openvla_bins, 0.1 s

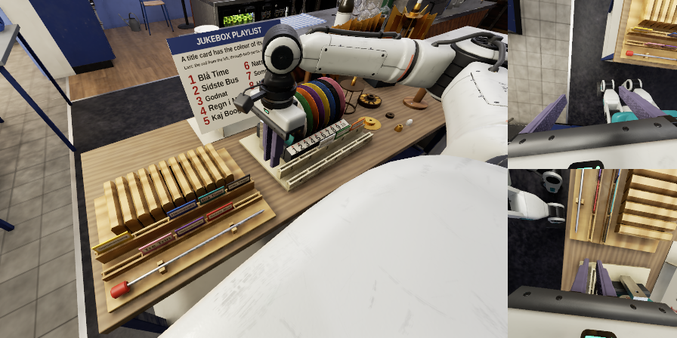R 46 -26 534, 0 66 75, -54 -63 55, 18. L -343 239 107, 0 66 75, 68 -55 49, 128. Base. Head -41 49. Camera 1300, 0 -66 -75

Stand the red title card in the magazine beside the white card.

112 136 119 127 130 129 35 128 128 128 128 128 128 255 128 128 128 128 128
